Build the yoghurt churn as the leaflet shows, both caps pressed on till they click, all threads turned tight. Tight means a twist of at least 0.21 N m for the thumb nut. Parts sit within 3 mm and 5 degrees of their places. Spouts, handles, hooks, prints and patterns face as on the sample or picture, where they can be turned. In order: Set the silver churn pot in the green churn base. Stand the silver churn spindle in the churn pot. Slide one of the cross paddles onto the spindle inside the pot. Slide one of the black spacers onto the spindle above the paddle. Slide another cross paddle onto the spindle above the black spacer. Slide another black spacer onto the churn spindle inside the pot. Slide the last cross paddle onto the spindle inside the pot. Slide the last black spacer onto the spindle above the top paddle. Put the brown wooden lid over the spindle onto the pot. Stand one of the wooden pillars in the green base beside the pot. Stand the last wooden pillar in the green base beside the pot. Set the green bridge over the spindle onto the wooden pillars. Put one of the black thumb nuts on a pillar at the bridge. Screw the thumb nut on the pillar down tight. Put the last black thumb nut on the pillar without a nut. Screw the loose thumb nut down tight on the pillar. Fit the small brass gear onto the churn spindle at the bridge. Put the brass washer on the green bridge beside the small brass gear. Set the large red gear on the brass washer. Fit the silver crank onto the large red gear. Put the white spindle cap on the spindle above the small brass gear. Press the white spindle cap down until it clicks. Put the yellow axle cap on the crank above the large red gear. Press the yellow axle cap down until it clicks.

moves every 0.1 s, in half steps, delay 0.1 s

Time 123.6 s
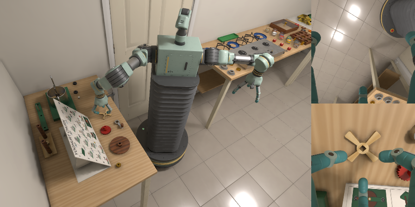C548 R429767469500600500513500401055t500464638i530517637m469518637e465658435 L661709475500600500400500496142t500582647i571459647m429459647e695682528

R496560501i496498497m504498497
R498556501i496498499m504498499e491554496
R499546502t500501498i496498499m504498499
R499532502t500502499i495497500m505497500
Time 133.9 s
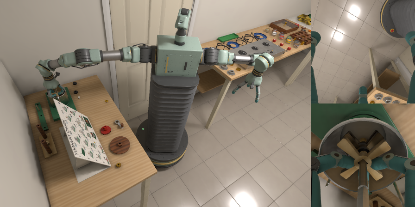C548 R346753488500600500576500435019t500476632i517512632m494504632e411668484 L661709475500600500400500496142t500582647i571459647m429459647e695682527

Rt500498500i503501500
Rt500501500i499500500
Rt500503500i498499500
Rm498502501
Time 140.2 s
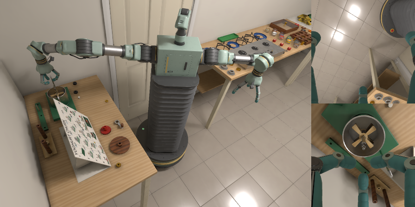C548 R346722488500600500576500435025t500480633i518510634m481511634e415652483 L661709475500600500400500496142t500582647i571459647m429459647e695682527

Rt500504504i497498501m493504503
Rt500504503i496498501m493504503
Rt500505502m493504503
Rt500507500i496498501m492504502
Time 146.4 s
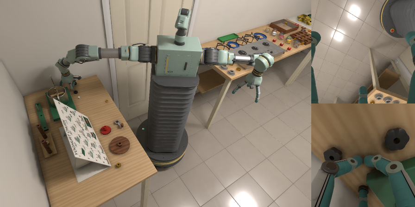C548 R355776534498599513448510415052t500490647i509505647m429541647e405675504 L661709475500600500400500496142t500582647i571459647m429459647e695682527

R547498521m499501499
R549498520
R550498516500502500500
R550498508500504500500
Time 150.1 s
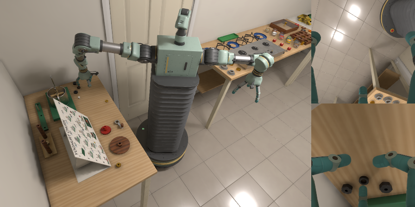C548 R385770538499599511462510408066t500470633i522513633m442533647e410654499 L661709475500600500400500496142t500582647i571459647m429459647e695682527

R463490499493492498500m511494500
R460492498493492498500m511494500
R460494498493492498500t500501500m510494500
R461496500492492500500t500499502m510494497
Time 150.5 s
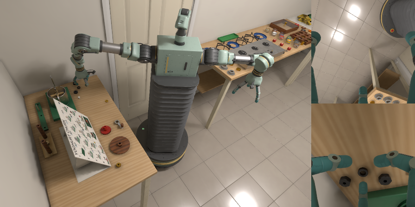C548 R379768538500600508466507406056t500472632i523514633m454527647e409656499 L661709475500600500400500496142t500582647i571459647m429459647e695682527

R463498499492490500500t500491506m510494493
R465498499492490500500t500490506m510494490
R467498498494492500500m511494489
R471498499494494500500m510494492
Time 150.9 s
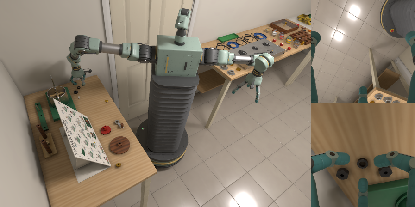C548 R372768537500600504471503404051t500466637i523514633m467519641e408659501 L661709475500600500400500496142t500582647i571459647m429459647e695682527

R475498500496494499500t500505496i497498498m501499501
R482496501t500505495i500500499m500500498
R488498501498496501500t500507495m502499499
R492498502i501501501m501499497
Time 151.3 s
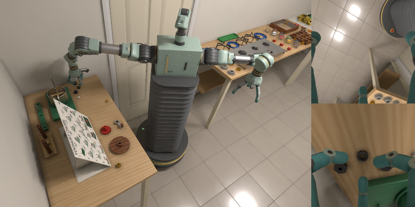C548 R368768537500600501474501403044t500467636i522513632m473516636e407661503 L661709475500600500400500496142t500582647i571459647m429459647e695682527

R497498503498500501500t500504499m502499499
Rm502499499
Rt500503499
hold
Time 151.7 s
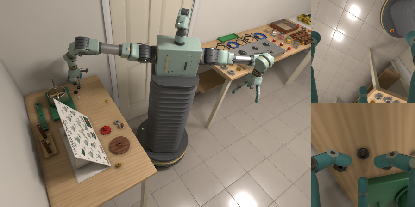C548 R367768537500600500475500403040t500471633i523514633m475514633e407662504 L661709475500600500400500496142t500582647i571459647m429459647e695682527

Rt500501500
R500510500
R498534501
R498554501
R499564502
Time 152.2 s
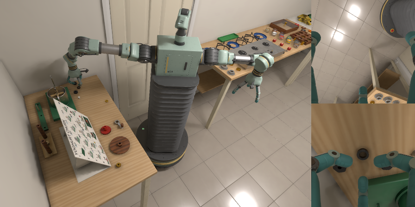C548 R367770537500600500474500403038t500473633i523514633m476514632e406663504 L661709475500600500400500496142t500582647i571459647m429459647e695682527

R499554502
R501538502
R501520502
R502508501
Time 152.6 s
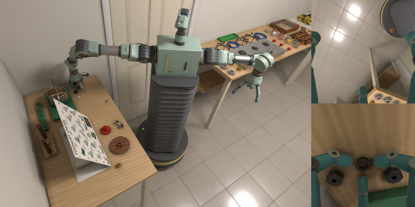C548 R366779537501600500475500403038t500473633i523514633m476514632e405669508 L661709475500600500400500496142t500582647i571459647m429459647e695682527

hold
hold
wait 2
Rt500505500i496497500m504498500
hold
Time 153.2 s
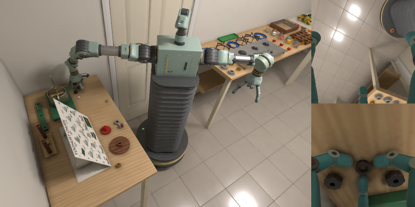C548 R366780537500600500474500403038t500473633i523514633m476514632e405670508 L661709475500600500400500496142t500582647i571459647m429459647e695682527

Ri496497500m504498500
Rt500503500i496497500m504498500
Rt500503500i496498500m504498500
Ri496498500m504498500
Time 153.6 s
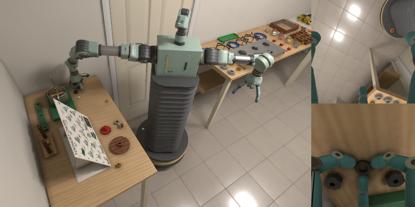C548 R367780537500600500474500403028t500478633i519511633m480512632e405670508 L661709475500600500400500496142t500582647i571459647m429459647e695682527

Rt500503500i496498500m504497500
Rt500499500i499500500m501499500
Rt500501499i497498498m503498498
Rt500503497i494497496m506497496
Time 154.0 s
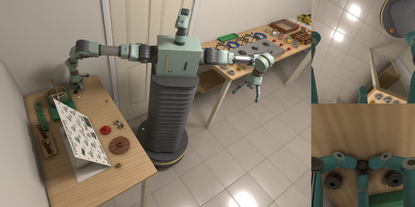C548 R367780537500600500475500403023t500480633i516509633m483510633e405670508 L661709475500600500400500496142t500582647i571459647m429459647e695682527

Rt500505497i493496495m507496495
hold
hold
hold
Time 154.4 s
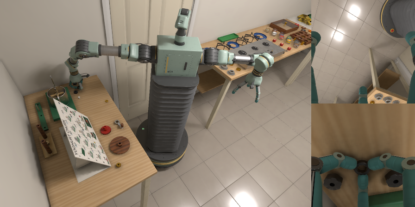C548 R366781537500600500474500403021t500480632i515508632m484509632e405670508 L661709475500600500400500496142t500582647i571459647m429459647e695682527

Ri495497497m506497497
hold
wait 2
R501492502
R501484502
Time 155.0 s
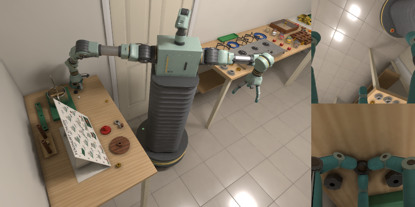C548 R366781537500600500474500403021t500480632i515508632m484509632e405670508 L661709475500600500400500496142t500582647i571459647m429459647e695682527

R501470502
R501454502
R499426498501498502500
R496402493e517432469
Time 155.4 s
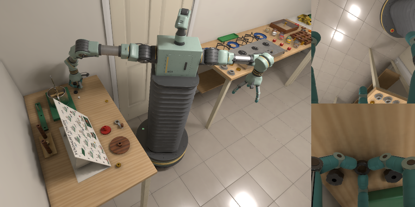C548 R366777537500600500474500403021t500480632i515508632m484509632e405668507 L661709475500600500400500496142t500582647i571459647m429459647e695682527

R490388476500496500500e521428461
R483386459
R475388445
R469388436500498500500
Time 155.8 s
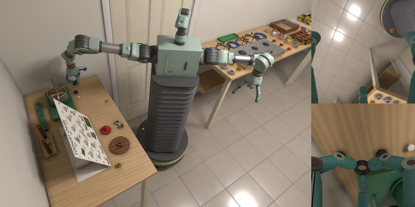C548 R365761533500600500476500403021t500480632i515508632m484509632e408657501 L661709475500600500400500496142t500582647i571459647m429459647e695682527

R465390429500498500500
R464394425500496500500
R463398421
R460400418
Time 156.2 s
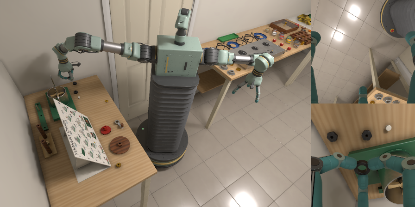C548 R359743522500600500477500403021t500480632i515508632m484509632e413649493 L661709475500600500400500496142t500582647i571459647m429459647e695682527

R459404416500498500500
R459410414
R459428414498496501500
R458452412e495516495
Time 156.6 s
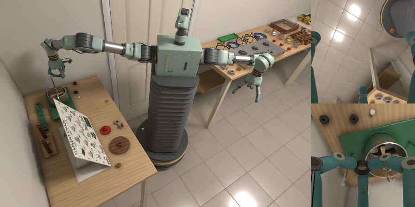C548 R353728508500600501479501402021t500480632i515508632m484509632e416646487 L661709475500600500400500496142t500582647i571459647m429459647e695682527

R463482421
R468506432500498500500
R478524454500498500500
R487530473
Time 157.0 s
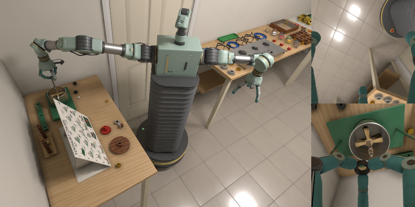C548 R346723494500600500480500402021t500480632i515508632m484509632e415650486 L661709475500600500400500496142t500582647i571459647m429459647e695682527

R495524489
hold
R501502502m505496496
hold
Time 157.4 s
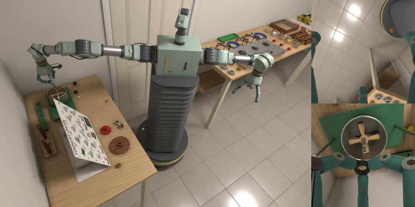C548 R344727491500600500481500402021t500480632i515508632m484509632e413655486 L661709475500600500400500496142t500582647i571459647m429459647e695682527

hold
hold
hold
hold
R502496501i496496498m506497497
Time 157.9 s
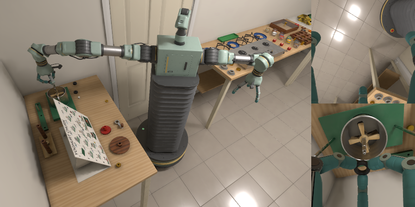C548 R344727491500600500481500402021t500480632i515508632m483509631e413655486 L661709475500600500400500496142t500582647i571459647m429459647e695682527

hold
hold
R503496503
hold
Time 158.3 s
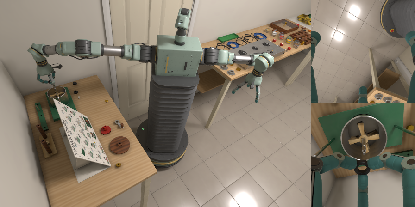C548 R344727490500600500481500402021t500480632i516507632m484509631e413655486 L661709475500600500400500496142t500582647i571459647m429459647e695682527

hold
Rt500505497i494497496m505497497
R507504502499500498500
R517518502501500496500
R523526502
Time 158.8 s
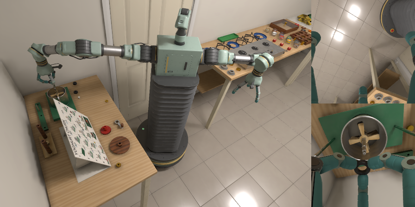C548 R344727491500600500481500402021t500480632i516508632m484509631e413655486 L661709475500600500400500496142t500582647i571459647m429459647e695682527

R519524501501500496500
R511520501
R503522503
R501534504
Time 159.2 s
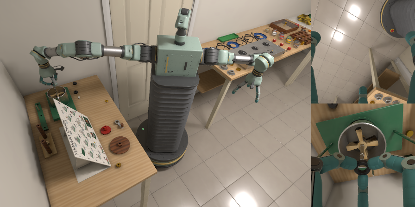C548 R347732490502600501481501402021t500480632i516508632m484509631e414656485 L661709475500600500400500496142t500582647i571459647m429459647e695682527

R501550504
R501562502
R502568501
R502564501
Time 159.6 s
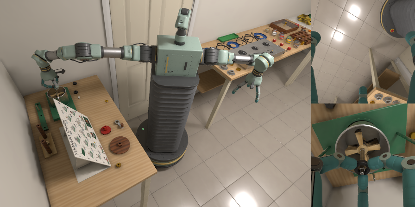C548 R347739491503600501481501402021t500480632i516508632m484509631e413660485 L661709475500600500400500496142t500582647i571459647m429459647e695682527

R501556502
R501538502
R501520502
hold
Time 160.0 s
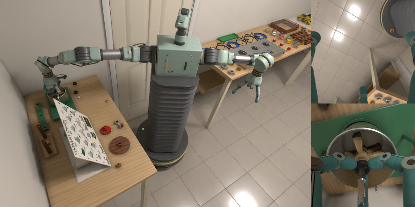C548 R347749491503600501481501402021t500480632i516508632m484509631e411666485 L661709475500600500400500496142t500582647i571459647m429459647e695682527

hold
Ri494498497m504496498
hold
hold
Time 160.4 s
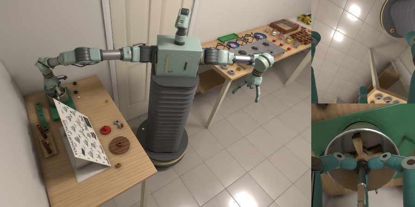C548 R347750491503600501481501402021t500480632i516508632m484509631e411667485 L661709475500600500400500496142t500582647i571459647m429459647e695682527

R503498503
R503500503
R503504503t500504498i495496497m506497497
R501506502
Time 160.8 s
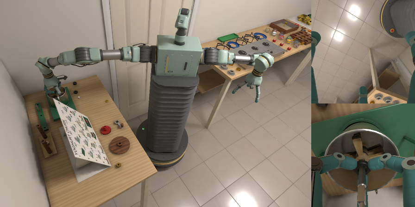C548 R347750491503600501481501402021t500480632i515509632m483508632e411666485 L661709475500600500400500496142t500582647i571459647m429459647e695682527

R501510502e498504507
R501512502
hold
R502504501
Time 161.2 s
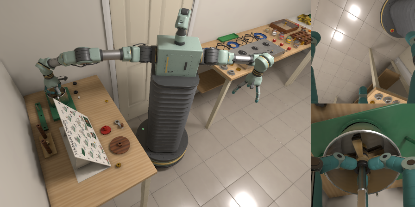C548 R347752491503600501481501402021t500480632i515508632m483509632e411667486 L661709475500600500400500496142t500582647i571459647m429459647e695682527

hold
hold
hold
Rt500503498i496497497m505498497
Rt500501499i499499499m502499499
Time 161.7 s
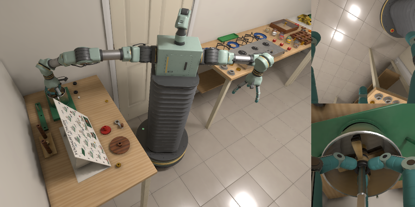C548 R347753491503600501481501402021t500480632i515508632m483509632e411668486 L661709475500600500400500496142t500582647i571459647m429459647e695682527

R501498502t500499500i501500500m499500500
Rt500498500i502501500m498501500
Rt500497500i503502500m497502500
Rt500496500i503502500m496502500
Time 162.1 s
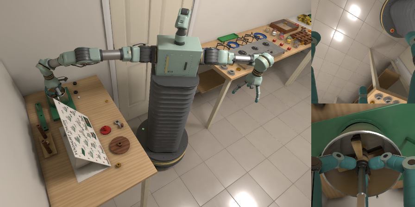C548 R347753491503600501481501402024t500479632i517509632m482510632e411668486 L661709475500600500400500496142t500582647i571459647m429459647e695682527

Rt500489501i511507501m490506501
Rt500488507i516510510m485509510
Rt500486510m484510511
Rt500486509i515509510m482511511
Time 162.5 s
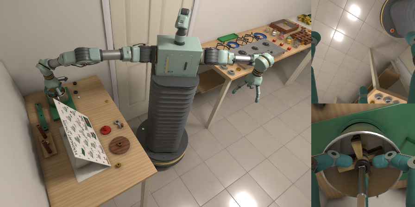C548 R347753491502600501481501402037t500472633i522512633m478512633e411668486 L661709475500600500400500496142t500582647i571459647m429459647e695682527

Rt500484506i517510507m481512508
R501504504500500500500t500484503i519511505m481513505
Rt500487500i520512504m479514504
Rt500487498i522513503m478515503
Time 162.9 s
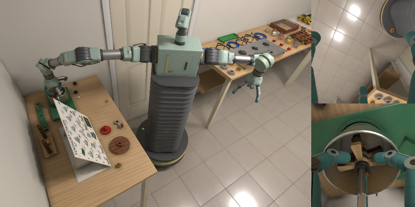C548 R347752491502600500481501402044t500468640i525514641m474514642e411667486 L661709475500600500400500496142t500582647i571459647m429459647e695682527

Rt500491497i523513502m477515502
Rt500494498i524511501m477513501
Ri525510500m475512500
Rt500496501i526510500m474511500
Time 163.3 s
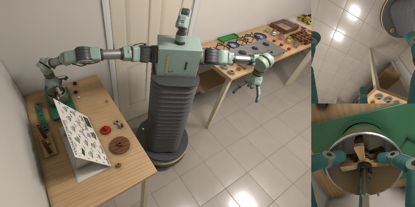C548 R347752492502600501480501402055t500461637i527520643m472520643e411667486 L662709475500600499400500496142t500582647i571459647m429459647e695682527

R500504494t500496502i528510499m473511499
R500486494t500497503i529510499m472511499
R500462494i530510498m471511498
R498424492t500496504i530510498m471511498
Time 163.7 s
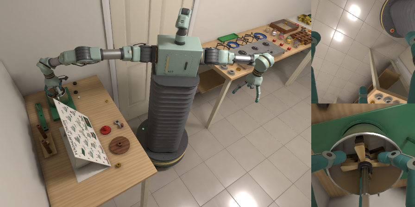C548 R348752492502600501480501402056t500462637i528520643m470520643e411666486 L662709475500600500400500496142t500582647i571459647m429459647e695682527

R499394496t500499503i522507498
R499374498500498500500t500501503i512504499m489504499
R506368500500496500500i488495501m514494501
R517386495500494500500i480492501m520491501
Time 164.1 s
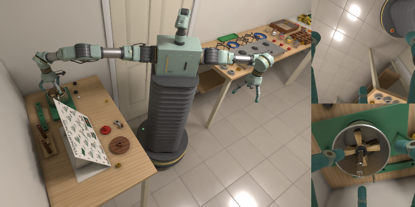C548 R347738490502600500481501402097t500459641i557529641m443530642e413659484 L661709474500600500400500496142t500582647i571459647m429459647e695682527

R531410486500492500500t500501500i480492501m520491500e535434476
R555446467500490500500i487495500e550430456
R578474449500488500500
R599494435500488500500
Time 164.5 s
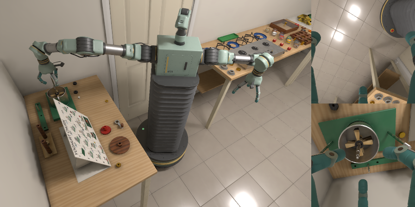C548 R351722488502600500485500401068t500460642i538521643m463521642e418648481 L661709475500600499400500496142t500582647i571459647m429459647e695682527

R607504428500488500500
R611508427500488500500
R612512429500486500500
R612514429500486500500e590464433
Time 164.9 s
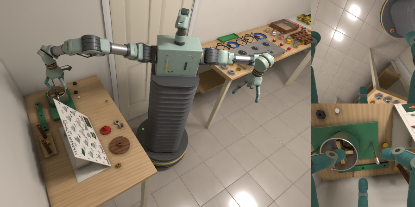C548 R367722477501600500492500400065t500460642i535520642m464520642e431638468 L661709474500600500400500496142t500582647i571459647m429459647e695682527

R612518429500486500500
R609520428500488500500
R608524430500488500500
R606528431500488500500
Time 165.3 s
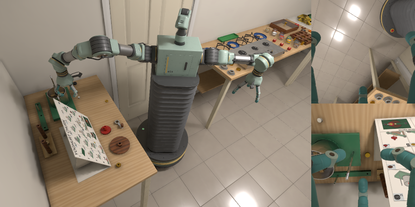C548 R385725465501600500499500400065t500460642i535520642m464520642e446633457 L661709475500600500400500496142t500582647i571459647m429459647e695682527

R606534431499486498500e584500451
R606538431499486498500e583504453
R606540431499486498500e583508455
R606542431500488500500e585514455
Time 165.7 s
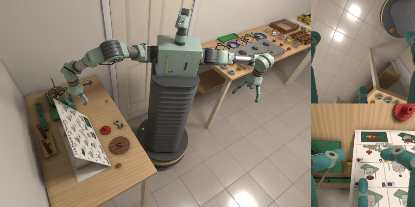C548 R403730453501600500507500400065t500460642i535520642m464520642e460632449 L661709475500600500400500496142t500582647i571459647m429459647e695682527

R606542431498488501500e588520456
R606544431498488501500e589524460
R604542431498486501500e592528463
R604542431500486500500e590532466
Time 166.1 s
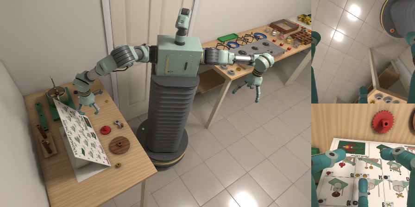C548 R420737441500600500514500401065t500460642i535520642m464520642e474634442 L661709475500600500400500496142t500582647i571459647m429459647e695682528

R604542431500486500500e593534469
R606542431499488498500e592536474
R604544431499488498500e603550473
R603544429500488500500e609562475
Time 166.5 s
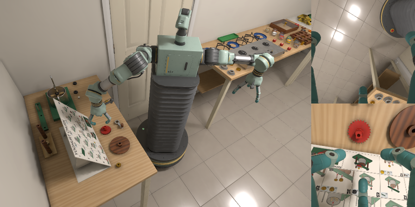C548 R437744430500600500521500402065t500460642i535520642m464520642e490639437 L662709475500600500400500496142t500582647i571459647m429459647e695682528

R603542429498486501500e606566480
R600540432498486501500e596556489
R592538441498488499500e580546496
R574530452499492498500e562538498
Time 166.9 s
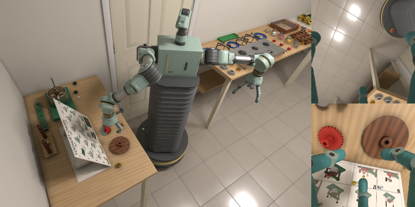C548 R454752418499600500529500404065t500460642i535520642m464520642e507649433 L662709475500600500400500496142t500582647i571459647m429459647e695682528

R558524462e548532500
R533514477500498500500e529520501
hold
hold
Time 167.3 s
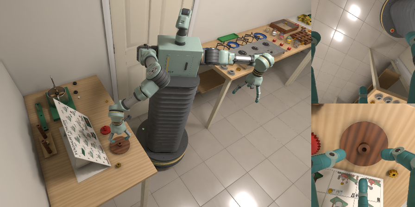C548 R466756410500600500532500405065t500460642i535520642m464520642e516654433 L662709475500600500400500496142t500582647i571459647m429459647e695682528

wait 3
R499498502
R497498503
hold
hold
R494522502t500504496i496498494m505497494
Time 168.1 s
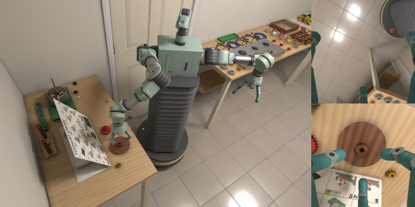C548 R466757410500600500532500405065t500460642i535520642m464520642e516654433 L662709475500600500400500496142t500582647i571459647m429459647e695682528

R492546500t500506493
R492574500t500505494i496498494m505497494
R492586500i496498495m504498495
R495582503i496497496m504498496
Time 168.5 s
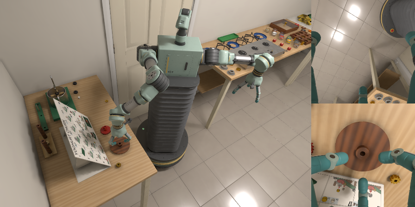C548 R465764410500600500532500405053t500466636i530518636m470517636e515659432 L662709475500600500400500496142t500582647i571459647m429459647e695682528

R497566503t500500499i496497497m504498497e487552489
R499544502t500501498i496498498m504498499
R499526502t500503497i497498499m505497500
Rt500504498i495498500
